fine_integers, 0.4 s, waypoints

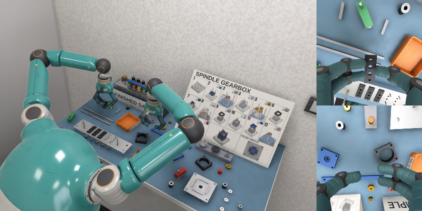R 485 -58 115, 0 0 -100, -19 98 0, 26, tips 0 -22 130, 12 21 131, -12 22 131. L 451 242 99, 1 1 -100, 45 -89 0, 14, tips 0 17 130, 12 -14 131, -12 -13 131. Base. Camera -267 -682 1014, 62 49 -62, 66 -75 7
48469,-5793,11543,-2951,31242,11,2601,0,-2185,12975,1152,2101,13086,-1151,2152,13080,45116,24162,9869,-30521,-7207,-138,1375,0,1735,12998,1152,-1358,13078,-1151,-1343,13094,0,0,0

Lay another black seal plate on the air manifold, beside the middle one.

48465,-5799,11477,-2953,31246,7,2569,0,-2230,12978,1152,2078,13079,-1152,2125,13068,36171,12792,8482,-31208,-3621,13,0,0,1219,12741,1151,-1009,12936,-1152,-882,12881,-2,4,1
